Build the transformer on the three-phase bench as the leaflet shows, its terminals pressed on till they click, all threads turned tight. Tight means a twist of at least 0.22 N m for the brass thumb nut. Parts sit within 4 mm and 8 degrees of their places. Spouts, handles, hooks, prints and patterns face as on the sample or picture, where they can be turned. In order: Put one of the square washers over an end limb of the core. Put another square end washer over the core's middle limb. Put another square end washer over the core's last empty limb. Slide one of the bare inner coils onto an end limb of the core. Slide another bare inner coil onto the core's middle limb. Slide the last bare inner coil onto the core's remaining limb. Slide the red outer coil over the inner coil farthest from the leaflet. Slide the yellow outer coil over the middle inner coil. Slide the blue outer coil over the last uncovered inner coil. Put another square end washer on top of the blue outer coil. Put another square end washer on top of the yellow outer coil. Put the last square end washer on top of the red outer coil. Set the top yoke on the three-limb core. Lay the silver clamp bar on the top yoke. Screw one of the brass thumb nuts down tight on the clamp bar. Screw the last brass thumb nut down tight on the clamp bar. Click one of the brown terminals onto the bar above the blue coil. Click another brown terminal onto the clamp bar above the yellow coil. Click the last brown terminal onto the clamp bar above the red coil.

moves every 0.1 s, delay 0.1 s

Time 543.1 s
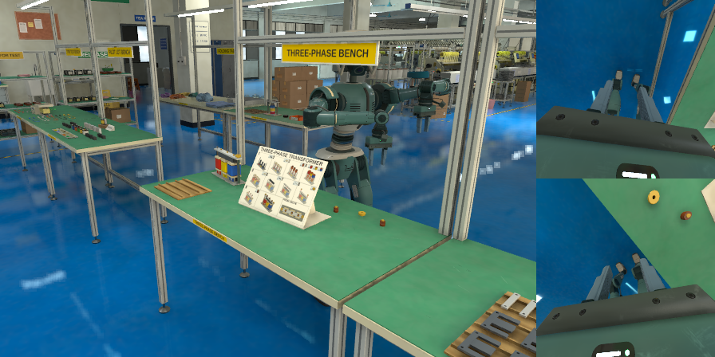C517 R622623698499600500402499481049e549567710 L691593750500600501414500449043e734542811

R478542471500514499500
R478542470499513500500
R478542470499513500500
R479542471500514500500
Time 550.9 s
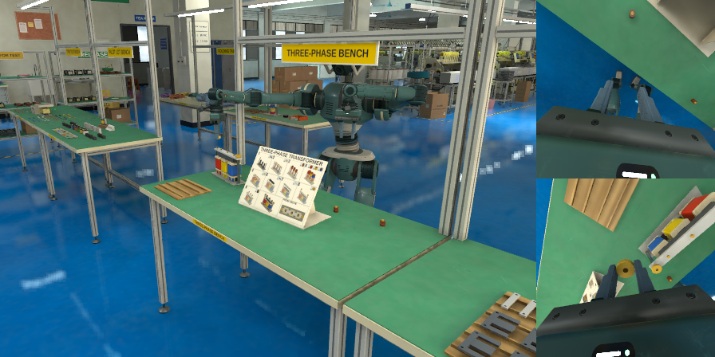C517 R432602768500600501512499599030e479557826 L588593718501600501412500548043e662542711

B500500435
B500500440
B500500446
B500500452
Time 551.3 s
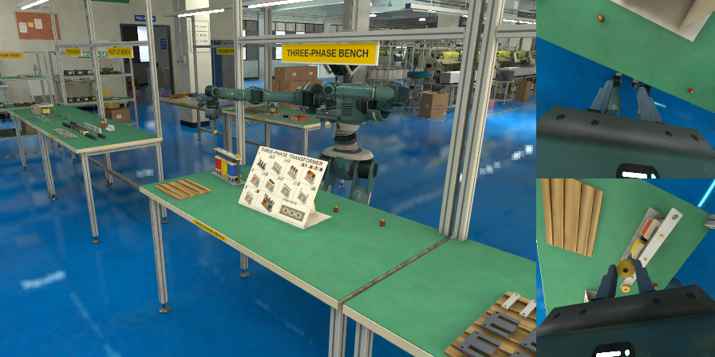C517 R425602804500600501531499595030e481557852 L567593725501600500423500564043e639542704

B500500459
B500500466
B500500474
B500500481
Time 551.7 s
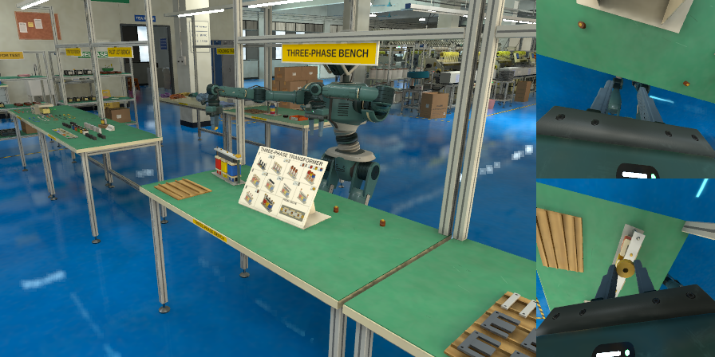C517 R423602828500600501542499591030e486557868 L555593731501600500432500573043e623542701

B500500489
hold
hold
R500506500
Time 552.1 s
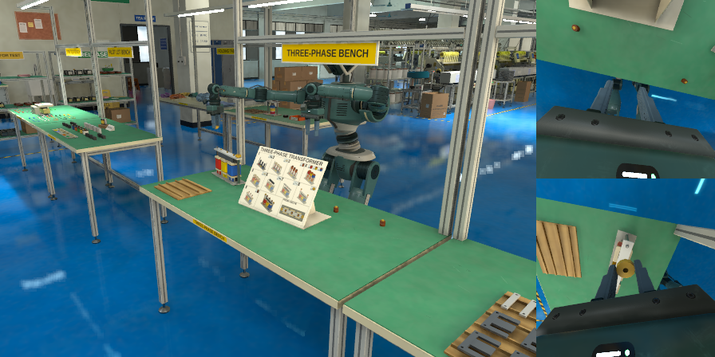C517 R424602835501600501546499589030e488557872 L552593733501600500435500576043e619542701

R500514501
R501526503
R501535503
R501539503500501500500
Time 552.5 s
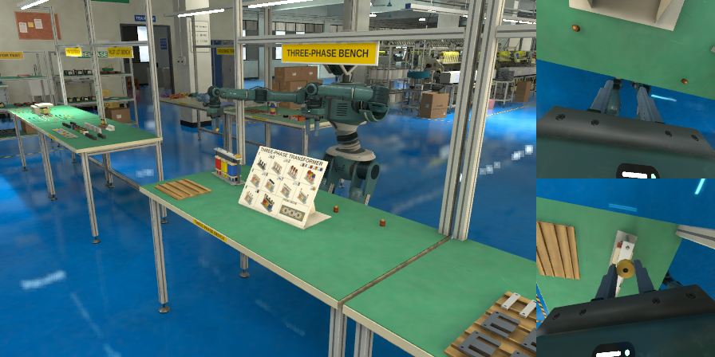C517 R424607835500600501546499589030e488560873 L552593733501600500435500576043e619542701

R500538503
R500530503
R500520502
R500509501
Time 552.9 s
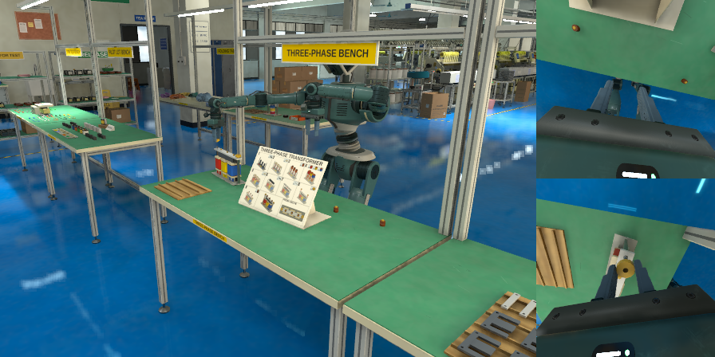C517 R424623836501600501546499589030e488566875 L552593733501600500435500576043e619542701

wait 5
R500499500
hold
hold
hold
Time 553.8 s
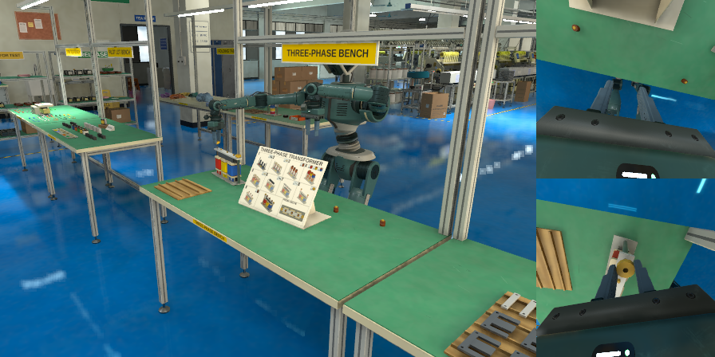C517 R424625837500600501546499589030e488567875 L552593733501600500435500576043e619542701

R500501501
R500504501
R500509501
R500512500
R500511500
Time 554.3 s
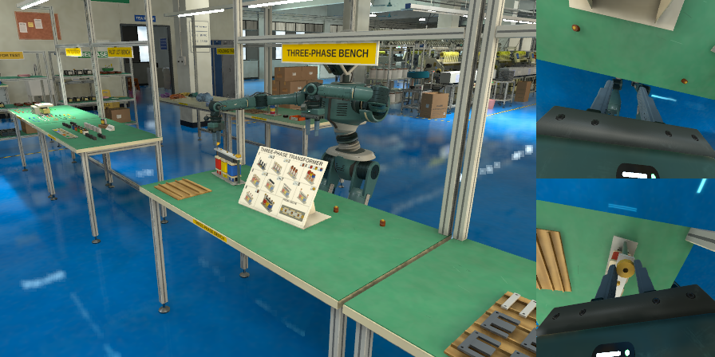C517 R424627837500600501546499589030e488567875 L552593733501600500435500576043e619542701

R500508500
hold
hold
R499502500
R499497500500500500500
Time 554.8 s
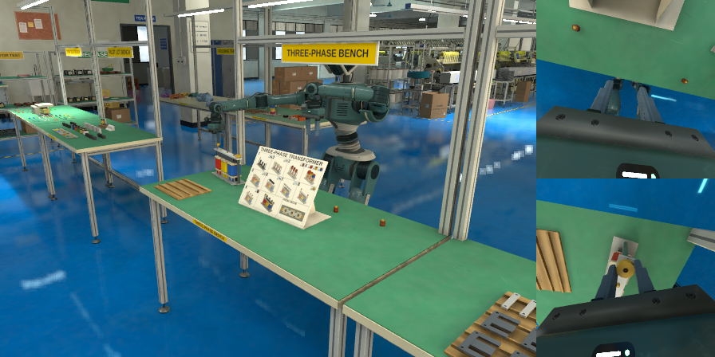C517 R424628837500600501546499589030e488568875 L552593733500600500435500576043e619542701

R499492500
R500488501
R500491500
hold
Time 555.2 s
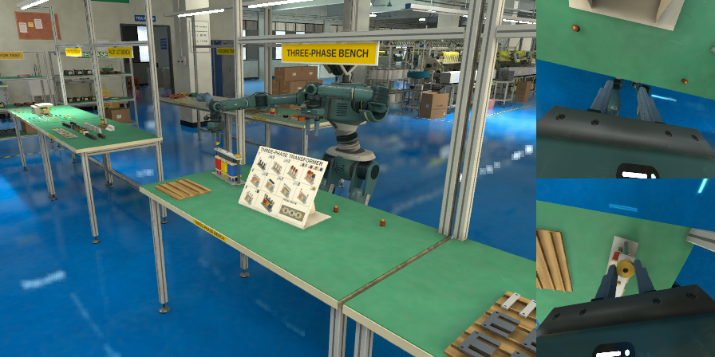C517 R424626837500600501546500589030e488567875 L552593733501600500435500576043e619542701

hold
R500499500
hold
R501502498
